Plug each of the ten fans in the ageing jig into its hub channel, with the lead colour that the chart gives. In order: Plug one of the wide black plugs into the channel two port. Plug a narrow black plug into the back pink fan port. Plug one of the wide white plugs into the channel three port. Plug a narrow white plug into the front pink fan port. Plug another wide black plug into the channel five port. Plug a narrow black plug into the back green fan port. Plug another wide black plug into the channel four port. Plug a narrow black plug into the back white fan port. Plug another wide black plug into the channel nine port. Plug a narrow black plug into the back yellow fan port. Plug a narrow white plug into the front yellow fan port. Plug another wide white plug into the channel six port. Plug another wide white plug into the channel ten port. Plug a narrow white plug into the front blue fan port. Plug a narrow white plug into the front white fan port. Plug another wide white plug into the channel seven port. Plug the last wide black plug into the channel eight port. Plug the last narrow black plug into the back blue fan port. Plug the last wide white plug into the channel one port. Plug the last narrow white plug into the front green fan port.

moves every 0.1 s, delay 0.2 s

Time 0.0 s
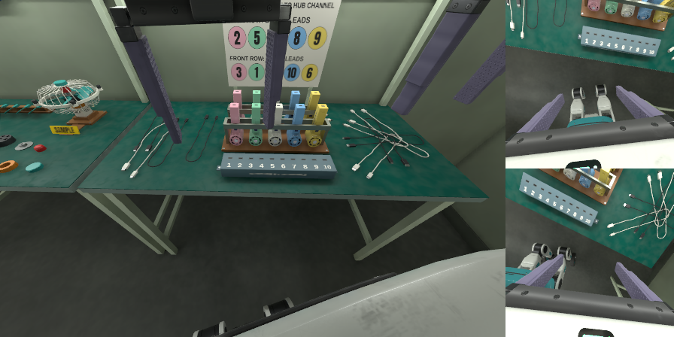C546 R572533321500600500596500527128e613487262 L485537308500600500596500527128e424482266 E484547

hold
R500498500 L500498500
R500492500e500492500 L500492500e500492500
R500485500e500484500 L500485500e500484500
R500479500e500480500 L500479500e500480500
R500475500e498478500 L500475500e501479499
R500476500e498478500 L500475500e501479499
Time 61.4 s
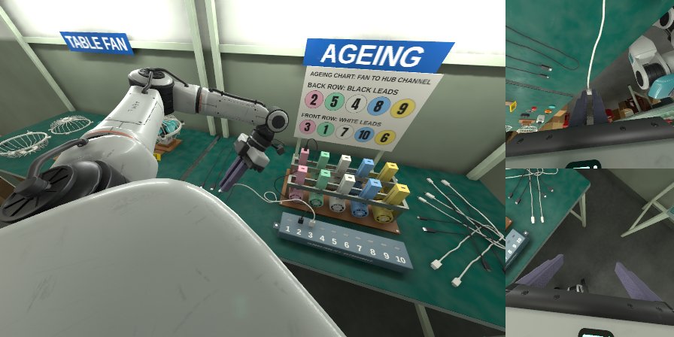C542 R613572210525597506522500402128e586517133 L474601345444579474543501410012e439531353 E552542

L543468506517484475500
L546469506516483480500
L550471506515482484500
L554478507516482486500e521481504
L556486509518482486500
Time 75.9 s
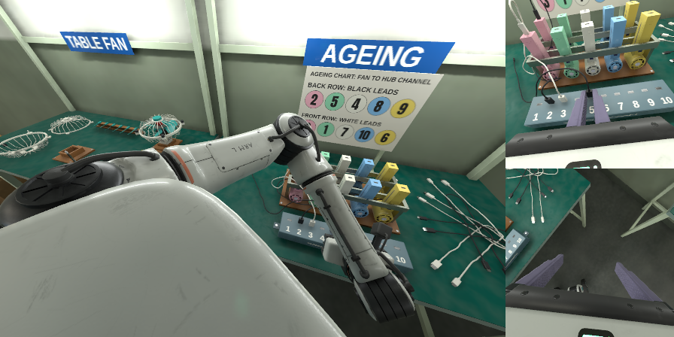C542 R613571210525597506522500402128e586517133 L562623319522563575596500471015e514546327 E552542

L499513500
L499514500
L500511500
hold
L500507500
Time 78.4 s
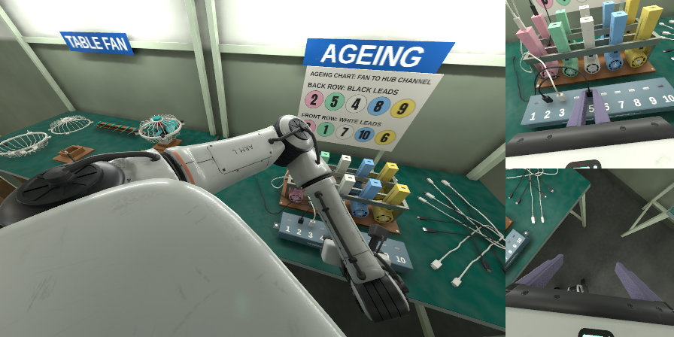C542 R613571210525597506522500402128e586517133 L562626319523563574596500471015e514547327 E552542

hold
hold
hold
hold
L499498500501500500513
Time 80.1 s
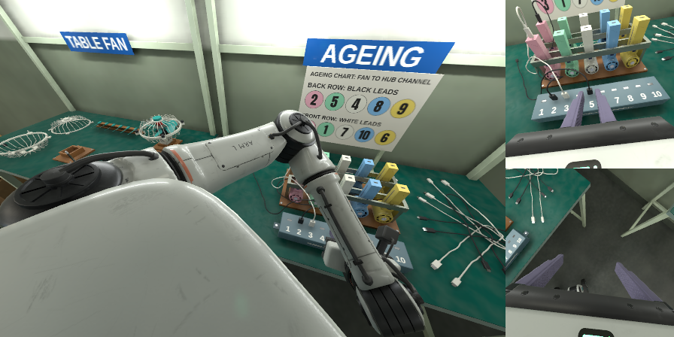C542 R613572210525597506522500402128e586517133 L560617313525565572594500467028e514544327 E552542

L475470511484525510500e429455548
L470474517483527513500
L468476520484527515500
L467478521486526516500
L465478522488526517500
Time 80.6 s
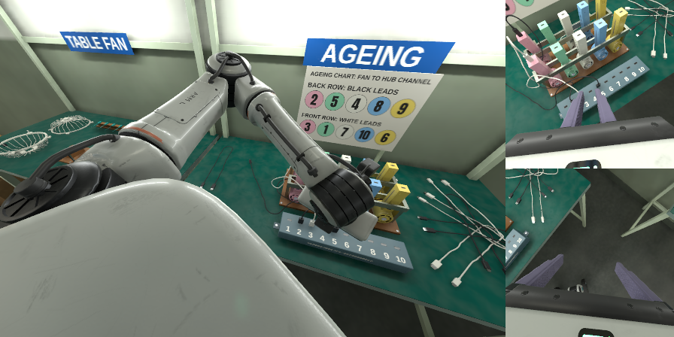C542 R613571210525597506522500402128e586517133 L547600317534586537571501430028e484524348 E552542

L464477524489527518500
L462477527491528518500
L459476531495531517500
L459480535498533515500
L463491540500533511500e478504497
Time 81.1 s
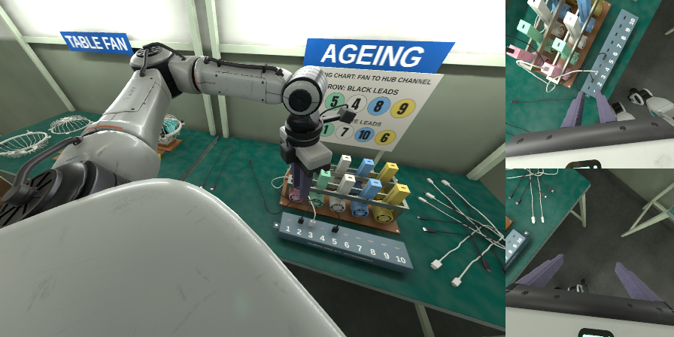C542 R613571210525597506522500402128e586517133 L527587331515599504525500403028e447522353 E552542

L468505545501534509500e484504497
L474519549503534510500
L478529553505534512500
L479534555508534514500
L480535556512534515500
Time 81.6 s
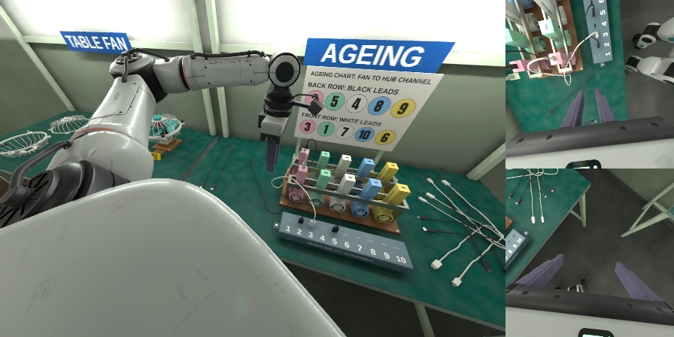C542 R613571210525597506522500402128e586517133 L510588354496600502461500408028e437524351 E552542

L481534558515534514500
L482534559516534513500e500508501
L484534559517534510500e492508499
L486532557518532508500
L488528550516526505500
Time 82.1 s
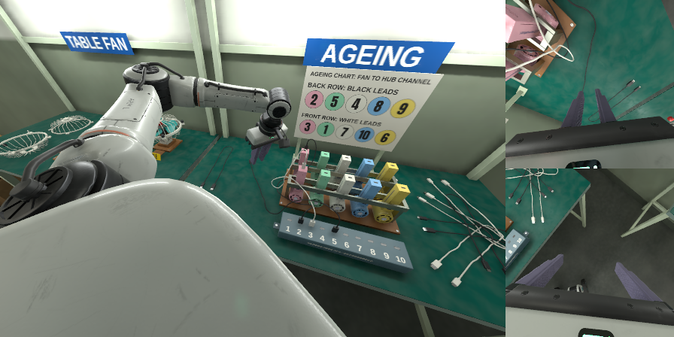C542 R613571210525597506522500402128e586517133 L499607385482593532413499451028e439530353 E552542

L491523540512520503500
L493516527507512501500
L496509515504506500500
L498504507
hold
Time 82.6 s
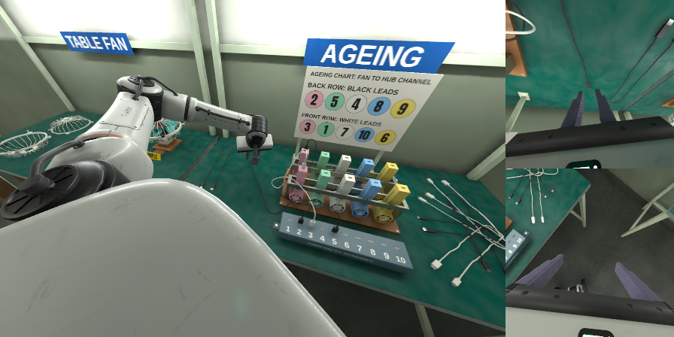C542 R613571210525597506522500402128e586517133 L494619407492583555401500487028e432535351 E552542

hold
hold
L499507507
L499515515500499500500
L498525523499498500500
L498531526498498500500
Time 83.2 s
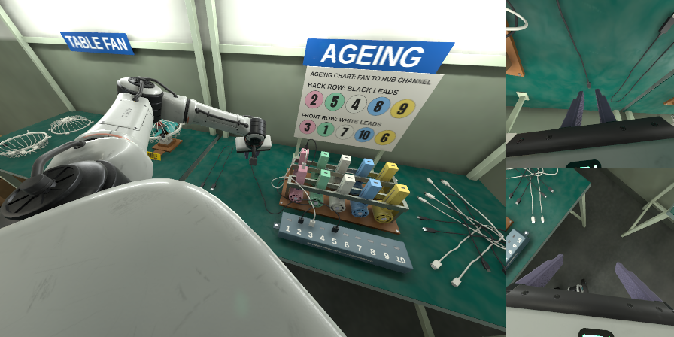C542 R613571210525597506522500402128e586517133 L494621409493582556401500488028e432536351 E552542

L498529519499498499500
L499523510500499499500e514506503
L500515505
L500508502
L500504500
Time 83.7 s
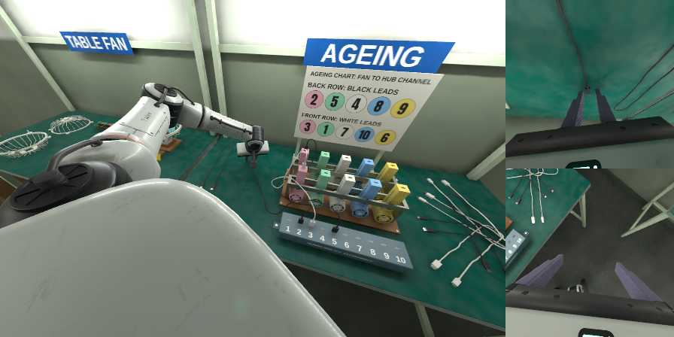C542 R613571210525597506522500402128e586517133 L493635419491583554401500484028e442539353 E552542

hold
hold
L500500500500500500472
hold
hold
hold
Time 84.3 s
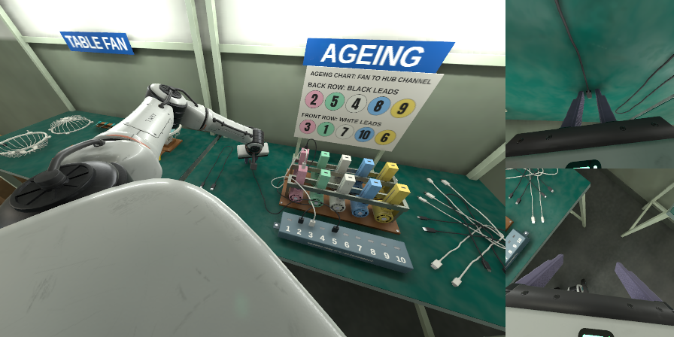C542 R613571210525597506522500402128e586517133 L493637420491583555401500484028e443540354 E552542

hold
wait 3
L500495500
L500489500499498500500
L500483499496493499500
L501478498493488498500
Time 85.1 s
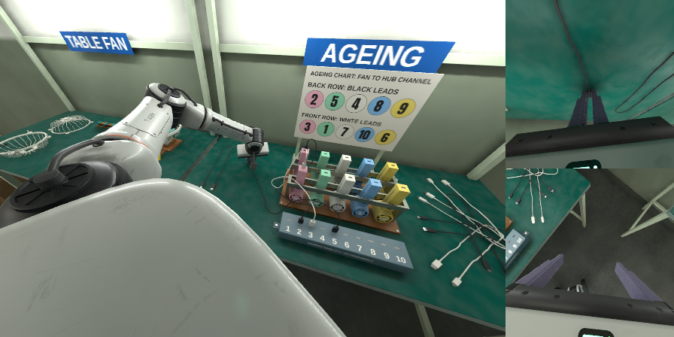C542 R613571210525597506522500402128e586517133 L493636420491583554401500484011e443539353 E552542

L503476496489480497500
L507477493485472494500
L512479490483467491500
L516481489483465488500
L518482489485464486500e525497500
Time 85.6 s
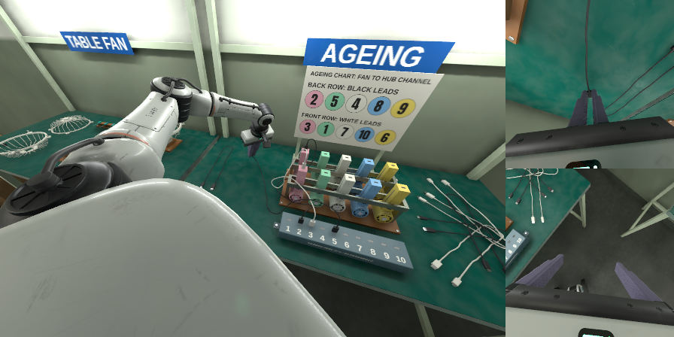C542 R613571210525597506522500402128e586517133 L495624417482593531414501449011e448536354 E552542

L520482491487464483500
L522481493490464481500
L522481494492464480500
L522479496495464479500
L522479498498464478500
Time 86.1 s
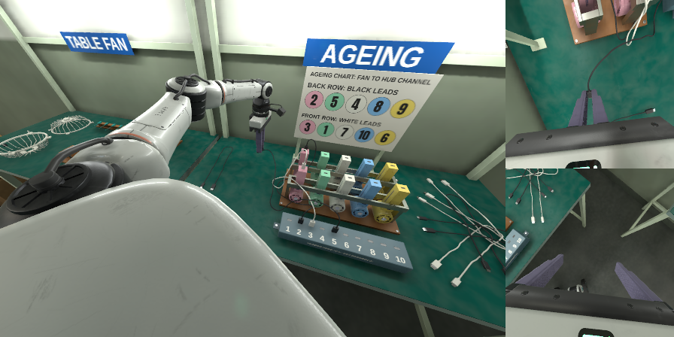C542 R613572210525597506522500402128e586517133 L506614412504600500468501405011e457536355 E552542

L522478499501464478500e455496494
L521478501503464479500e456495491
L519480502506466481500
L517481502508468482500
L515481502509470484500
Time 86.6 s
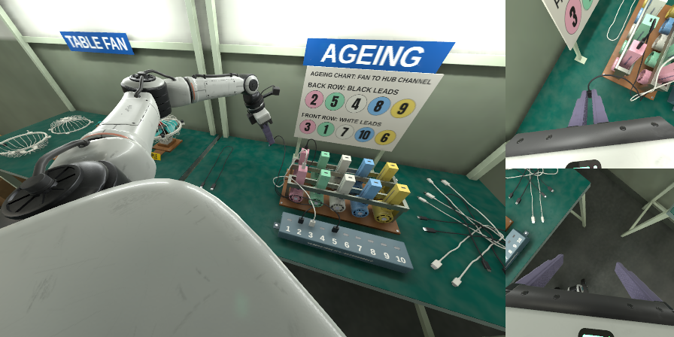C542 R613571210525597506522500402128e586517133 L518602412539590517537501407011e436534352 E552542

L513482503510472487500
L512482503511473488500
L513479502512472489500
L515474502514471491500
L521469499513476493500
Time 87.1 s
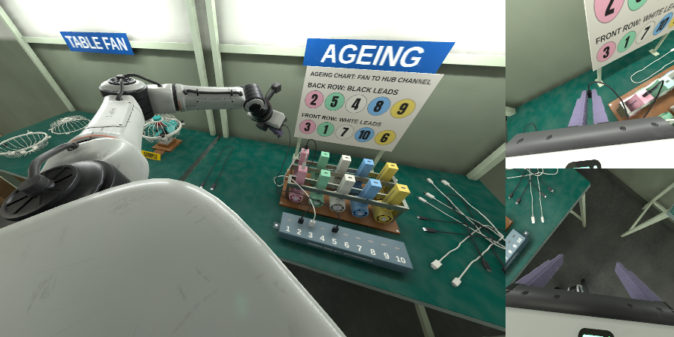C542 R613571210525597506522500402128e586517133 L525591413541571557580501440011e427535349 E552542

L527467493510483495500
L531472481505490497500
L535478471502496499500
L537488461
L537495455
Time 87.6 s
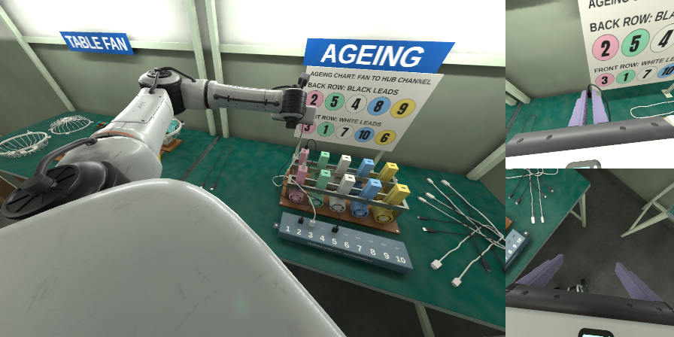C542 R613571210525597506522500402128e586517133 L540576407525556579595500470011e446532354 E552542

L536500453
L534504455e545497494
L529510466
L523515480500500500500
L515523494
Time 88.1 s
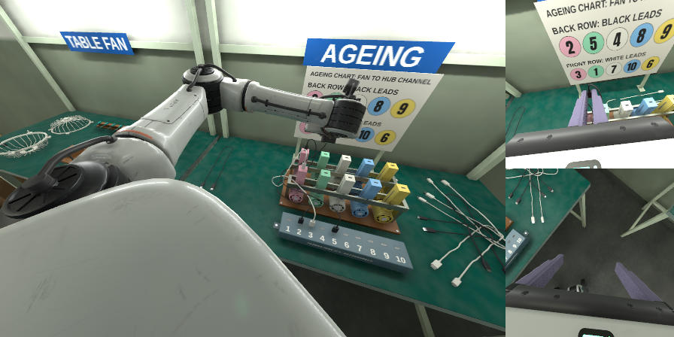C542 R613571210525597506522500402128e586517133 L559574383525556579595500470011e469530353 E552542

L508527504
L504525507
L502520505
L501514503
L500507501
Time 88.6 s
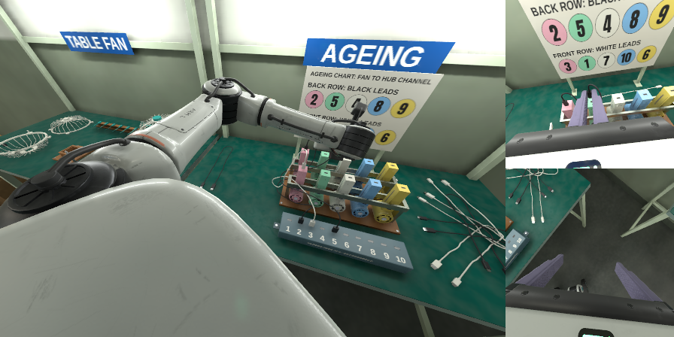C542 R613571210525597506522500402128e586517133 L565587381524556579596500470011e478536351 E552542

L500503500
L500501500
hold
hold
L500502500
L501504500e504497499
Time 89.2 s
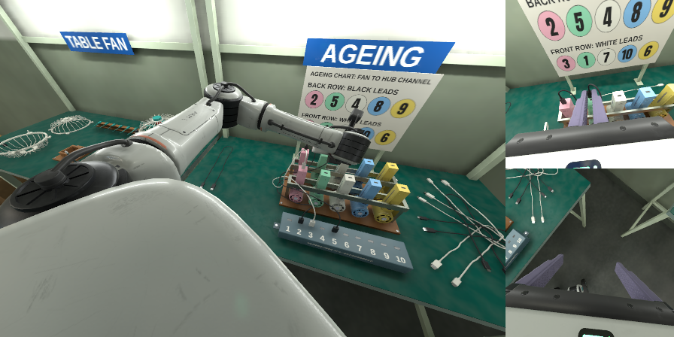C542 R613571210525597506522500402128e586517133 L566590382525556579595500470011e479538351 E552542

L501507500e503498499
L501507499e503502499
L500510499e503505499
L500512500e503505499
L500515500e502508499
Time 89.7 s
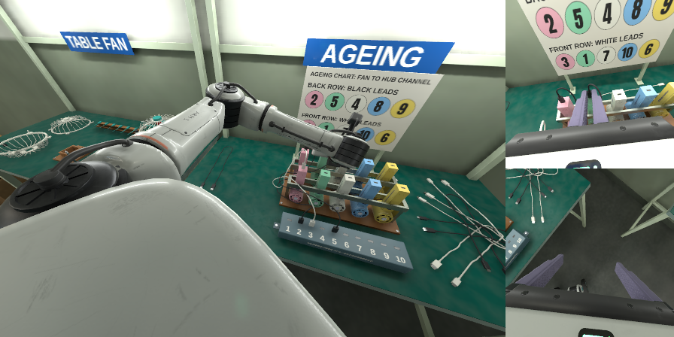C542 R613571210525597506522500402128e586517133 L566592382525555580596500471011e480538351 E552542

L500516500e502507499
L499515500497500501500
L499512500
L499508500
L499504500
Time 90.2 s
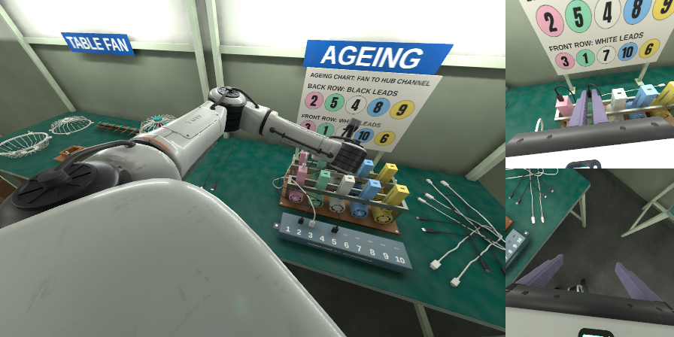C542 R613572210526597506522500402128e586517133 L566594382525553581596499471011e481540351 E552542

L499501500
L499498500
hold
hold
L499498500500500500517
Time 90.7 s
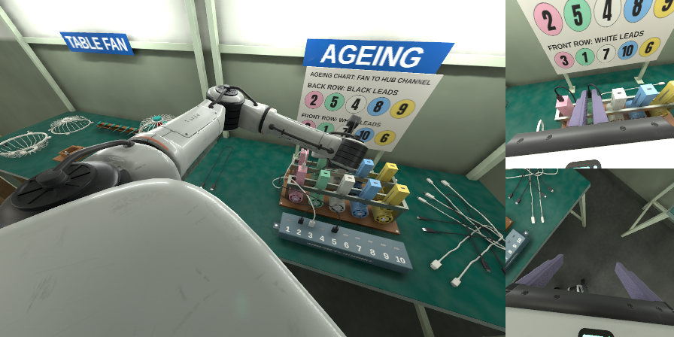C542 R613572210525597506522500402128e586517132 L566594382525556579596500470011e479539350 E552542

hold
hold
L500498499
hold
L499497495
L497492490
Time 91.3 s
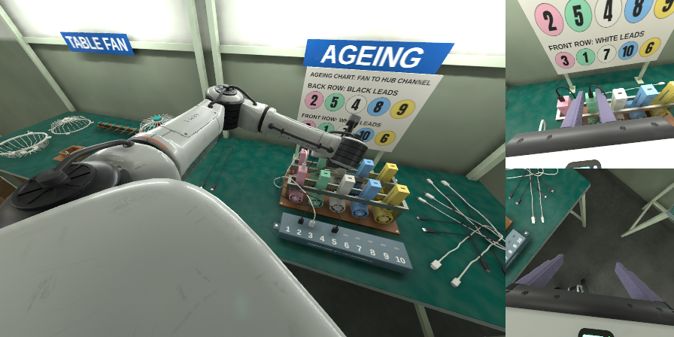C542 R613572210525597506522500402128e586517133 L566594382525556579596500470028e479539351 E552542

L495485482
L492480475499500501500
Re500501500 L487475474496500502500e496484501
L481473478492499503500
L471477488487499504500
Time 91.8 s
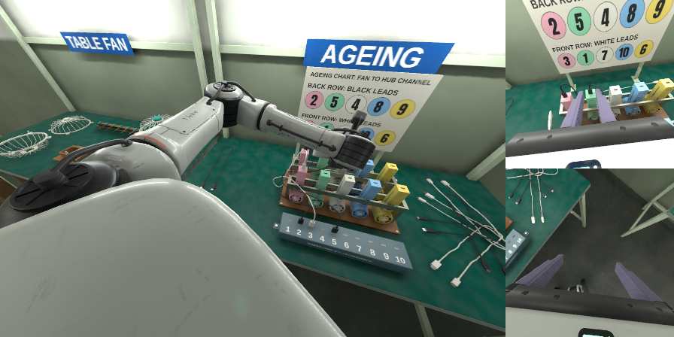C542 R613572210525597506522500402128e586517133 L564588374525557579595500470028e479537351 E552542

L461485499483500505500
L450494508480500506500
L442500513479499507500
L439503514479499507500
L440505514479500507500
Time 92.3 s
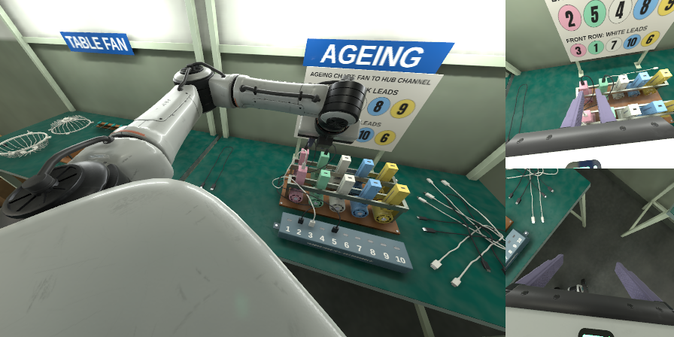C542 R613572210525597506522500402128e586517133 L545577370519576561595500470028e462530354 E552542

L441510514479500507500
L443516514479499507500
L445523512479499507500
L447529511479500507500
L449533511480500507500
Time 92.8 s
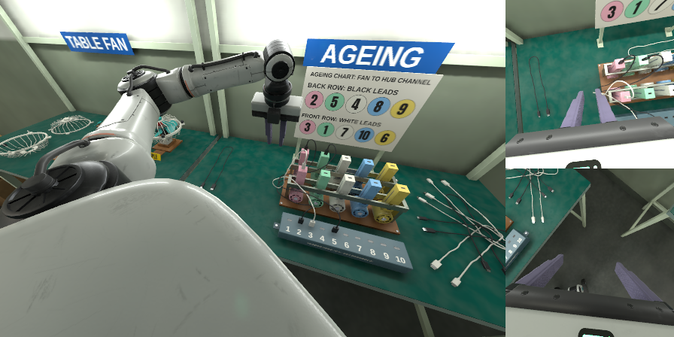C542 R613572210525597506522500402128e586517133 L513582377508596526596500470028e434533352 E552542

L450534510480499506500
L450534510480499506500
L450534510480500507500
L451534510481501507500e511505505
L452533511482500506500e519507507
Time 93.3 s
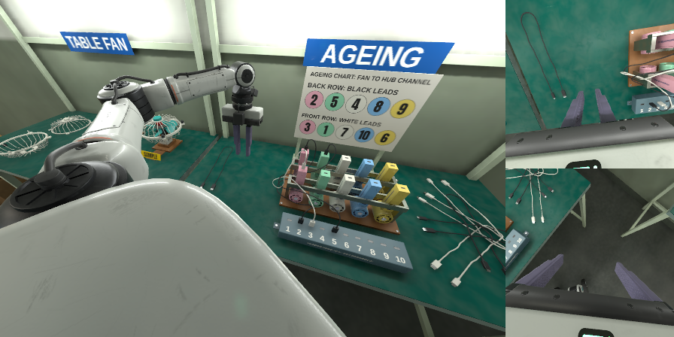C542 R613572210525597506522500402128e586517133 L484599383497599486596499471028e425537349 E552542

L456528511485500505500e524508509
L462524509488500505500e527512507
L474517507493500503500
L484512504497501502500
L492505503
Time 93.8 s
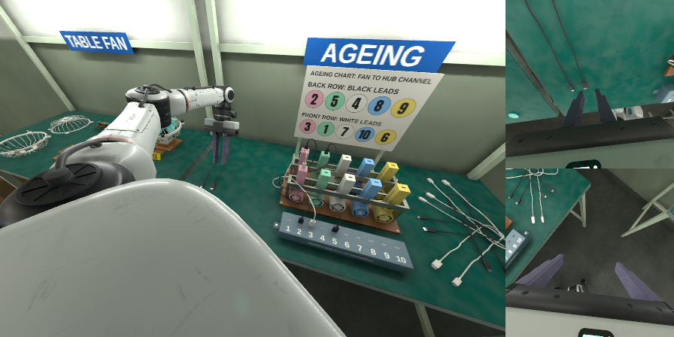C542 R613571210525597506522500402128e586517133 L459615388487588455596499471028e437541352 E552542

L498501502501500501500
hold
L500500500
hold
hold
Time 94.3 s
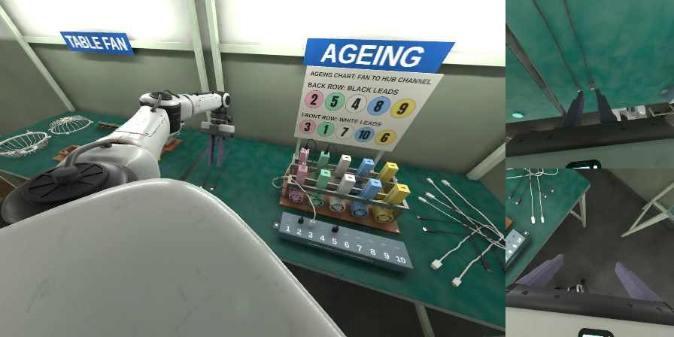C542 R613571210525597506522500402128e586517133 L455619390485587452596500471028e440544353 E552542

L499508494500499500500
L499517486500497500500
L498526478500495500500
L497532475500495500500
L498530481500496500500
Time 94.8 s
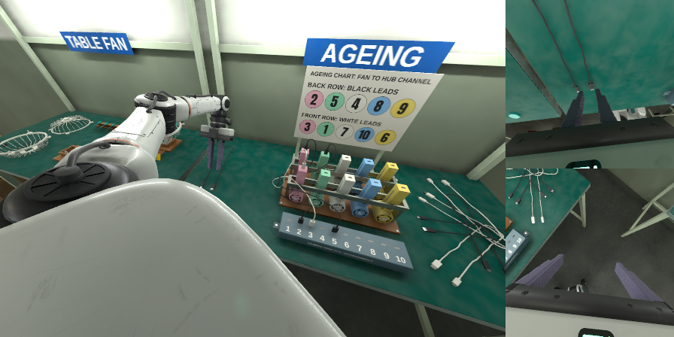C542 R613571210525597506522500402128e586517133 L454622387486587452596500473028e436544352 E552542

L499524490
L500516496
L500509498
L500504499500500499500
hold
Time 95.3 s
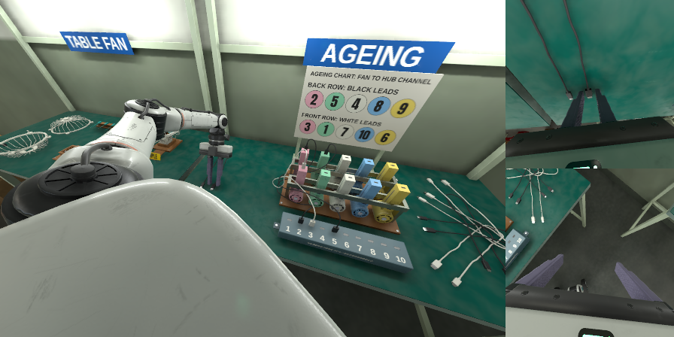C542 R613571210525597506522500402128e586517133 L453637378488587452598501478028e430547350 E552542

hold
L500500500500500500472
hold
hold
hold
hold
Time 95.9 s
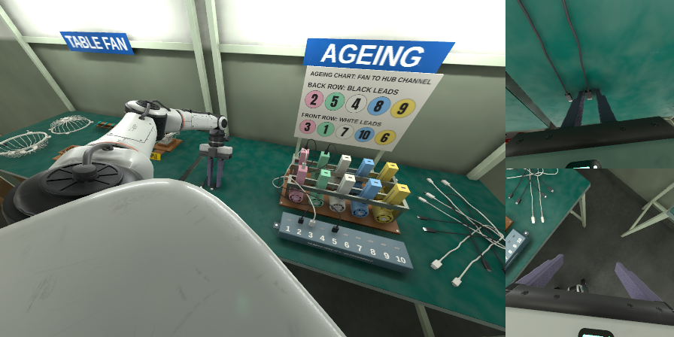C542 R613571210525597506522500402128e586517133 L453638378489587452598500478018e430547350 E552542

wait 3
L500495500
L500489500
L503481497
L507475491
L513472482
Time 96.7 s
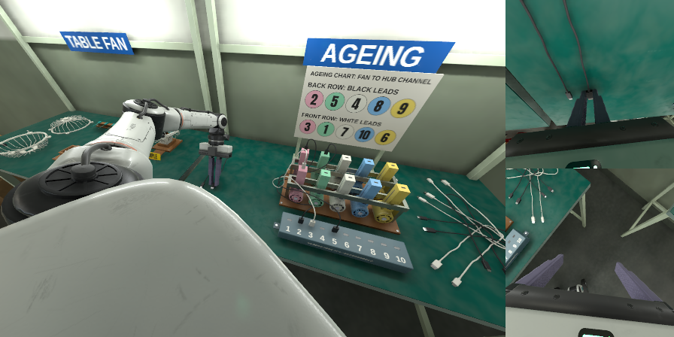C542 R613571210525597506522500402128e586517133 L454635378489587452598500478015e429546349 E552542

L521471472
L528474463
L533477457
L534479454
L535479454
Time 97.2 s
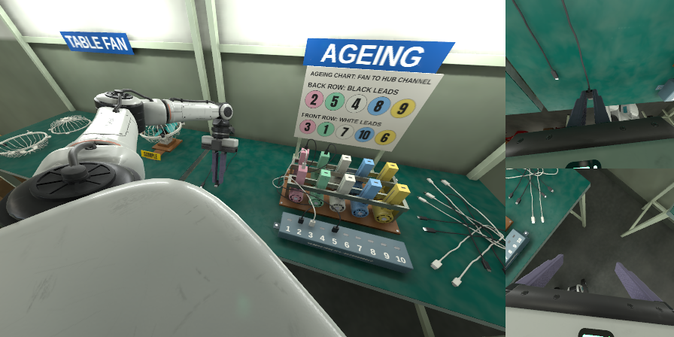C542 R613571210525597506522500402128e586517133 L463621366489587453598500478015e420541346 E552542

L536478454
L536479454e509497506
L536480455501500499500e512496507
L536481457505500498500e514496507
L537485463512500497500
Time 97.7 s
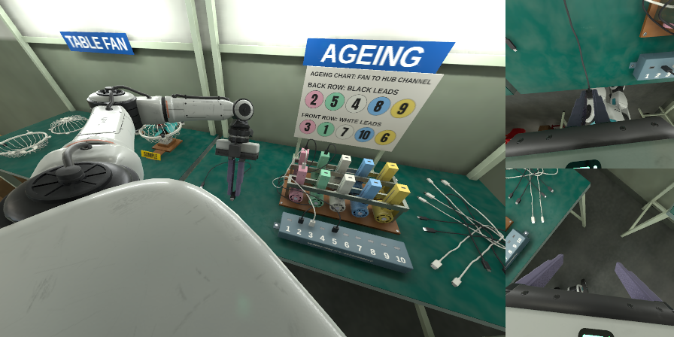C542 R613571210525597506522500402128e586517133 L482609341489587453597501478015e420539346 E552542

L541491471520501495500
L545499480526501493500
L549503487531501492500
L551505492533502491500
L553506494533502491500e585497504
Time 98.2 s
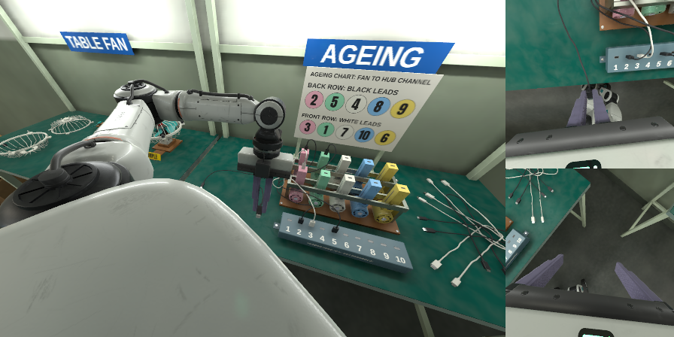C542 R613572210525597506522500402128e586517133 L504603323494598482597501476015e434538352 E552542

L553505495533502490500e594497491
L553503495534502490500e597499478
L551504494534501490500e596492463
L547505495533501490500e588485450
L539509501529502491500e569487447
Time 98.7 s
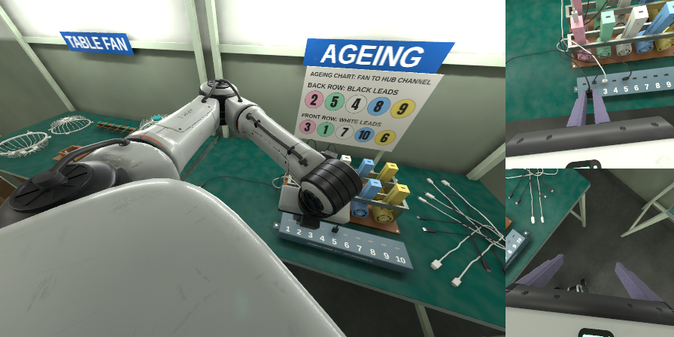C542 R613572210526597505522500402128e586517133 L533606319511589545596501473015e482537350 E552542

L529514506525502492500e548503455
L517520510518501494500e529516469
L508524512511501497500
L504523510505501499500
L501519506502500500500e499518500
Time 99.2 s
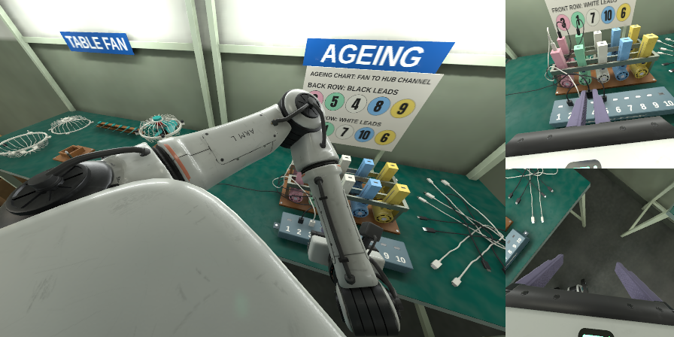C542 R613571210525597506522500402128e586517133 L552612319525552581596500471015e516536325 E552542

L500513503
L499507501
L500503500
hold
hold
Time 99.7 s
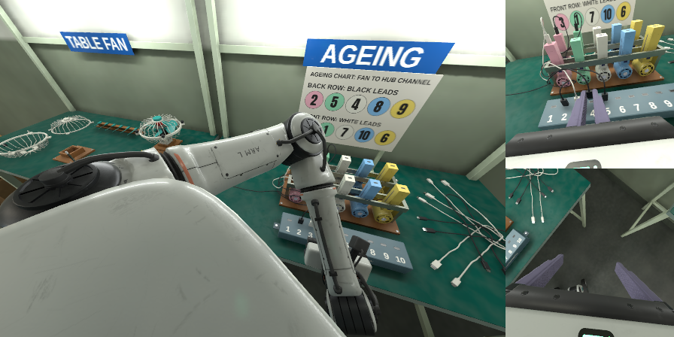C542 R613572210525597506522500402128e586517133 L553621322526548584596500471015e517544323 E552542

L500502500
L501505500
L501507500
L500508500
L500509500
